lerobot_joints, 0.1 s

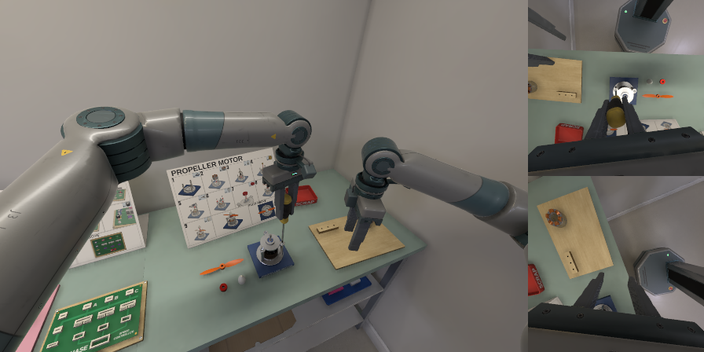R joints 65 63 -56 127 87 -105 -9, 468 -343 188, 0 0 -100, -94 35 0, 56. L joints 102 -6 -98 78 -77 84 -77, 562 -171 229, 0 0 -100, -34 94 0, 29. Torso joints 774. Base. Camera 142 -21 667, 80 -17 -57, -20 -98 0
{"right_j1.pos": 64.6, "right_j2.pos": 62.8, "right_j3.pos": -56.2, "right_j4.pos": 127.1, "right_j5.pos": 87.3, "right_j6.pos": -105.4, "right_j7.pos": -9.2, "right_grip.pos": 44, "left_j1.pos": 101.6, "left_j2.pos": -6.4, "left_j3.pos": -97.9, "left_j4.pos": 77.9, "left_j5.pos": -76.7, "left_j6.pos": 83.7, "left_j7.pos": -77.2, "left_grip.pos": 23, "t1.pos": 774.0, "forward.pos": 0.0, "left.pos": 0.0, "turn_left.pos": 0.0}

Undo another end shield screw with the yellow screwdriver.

{"right_j1.pos": 64.6, "right_j2.pos": 62.8, "right_j3.pos": -56.3, "right_j4.pos": 127.0, "right_j5.pos": 87.3, "right_j6.pos": -105.4, "right_j7.pos": -9.2, "right_grip.pos": 44, "left_j1.pos": 103.2, "left_j2.pos": -6.8, "left_j3.pos": -100.6, "left_j4.pos": 77.6, "left_j5.pos": -74.2, "left_j6.pos": 81.3, "left_j7.pos": -40.4, "left_grip.pos": 15, "t1.pos": 774.2, "forward.pos": 0.0, "left.pos": -0.1, "turn_left.pos": 0.0}
